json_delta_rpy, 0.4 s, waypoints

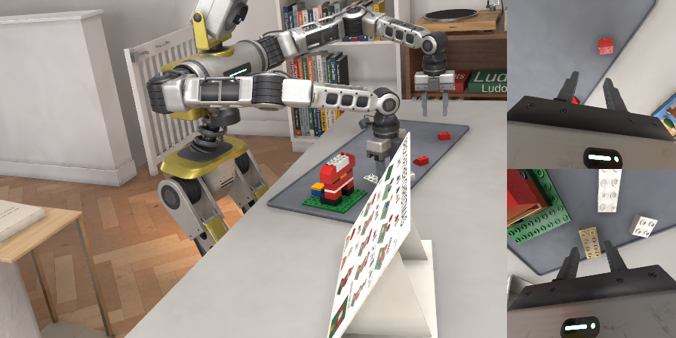R 543 49 53, 0 0 -100, 14 99 0, 46. L 510 418 112, 0 -1 -100, 94 33 0, 46. Base. Camera 1234 -1235 717, -62 69 -38, 77 62 -13

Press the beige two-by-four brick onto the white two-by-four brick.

{"right": {"position": {"x": 0.2, "y": -0.9, "z": -0.5}}, "left": {"position": {"x": 6.6, "y": 51.0, "z": -54.0}, "rotation": {"roll": 0.3, "pitch": -0.1, "yaw": 20.1}}}
